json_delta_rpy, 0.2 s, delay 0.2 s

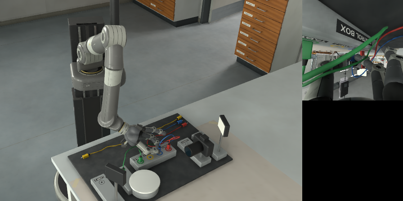R 562 252 79, 36 79 -50, -91 42 0, 8, tips 0 -16 175, 30 93 177, 0 15 177, -30 94 177. Base. Camera 1839 -154 1285, -79 23 -57, 25 97 4

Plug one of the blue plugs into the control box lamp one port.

{"arm": {"position": {"x": 0.0, "y": 0.0, "z": -0.8}, "grip": 0.00, "thumb": {"thumb_x": 0.0, "thumb_y": 7.6, "thumb_z": -5.1}, "middle": {"middle_x": 0.0, "middle_y": -10.1, "middle_z": -9.0}}}
